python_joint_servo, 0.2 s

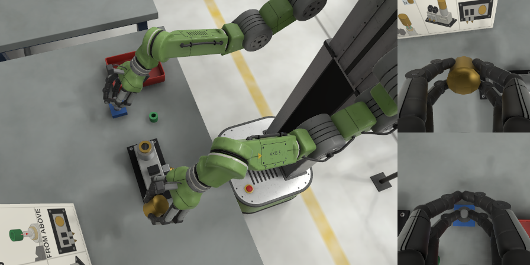R joints -4 -9 56 60 22 -79 113, 667 -158 81, 64 4 -77, 6 -100 0, 0, tips 18 -8 145, 18 4 144, -18 13 147, -18 -12 147. L joints 4 -16 75 63 32 -100 114, 632 229 187, 62 2 -79, -4 -100 -6, 24, tips 19 20 145, 18 -20 146, -18 -21 145, -18 21 146. Torso joints 739. Base. Camera 652 389 966, -21 -37 -91, -94 33 9
right.servo_j([-0.070, -0.152, 0.975, 1.046, 0.384, -1.382, 1.969])
right.gripper.move(0.000)
right.move_thumb(0.018, -0.008, 0.145)
right.move_index(0.018, 0.004, 0.144)
right.move_middle(-0.018, 0.013, 0.147)
right.move_ring(-0.018, -0.012, 0.147)
left.servo_j([0.066, -0.279, 1.307, 1.092, 0.560, -1.751, 1.990])
left.gripper.move(0.024)
left.move_thumb(0.019, 0.020, 0.145)
left.move_index(0.018, -0.020, 0.146)
left.move_middle(-0.018, -0.021, 0.145)
left.move_ring(-0.018, 0.021, 0.146)
torso.move(0.739)
base.move(0.000, 0.000, 0.000)

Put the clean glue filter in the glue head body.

right.servo_j([-0.072, -0.155, 1.012, 1.054, 0.403, -1.435, 1.989])
right.move_thumb(0.018, -0.003, 0.142)
right.move_index(0.018, -0.005, 0.140)
right.move_middle(-0.018, -0.004, 0.140)
right.move_ring(-0.018, 0.005, 0.139)
left.servo_j([0.066, -0.281, 1.310, 1.094, 0.561, -1.754, 1.991])
left.gripper.move(0.009)
left.move_thumb(0.016, -0.012, 0.129)
left.move_index(0.023, 0.027, 0.114)
left.move_middle(-0.013, 0.024, 0.116)
left.move_ring(-0.013, -0.025, 0.116)
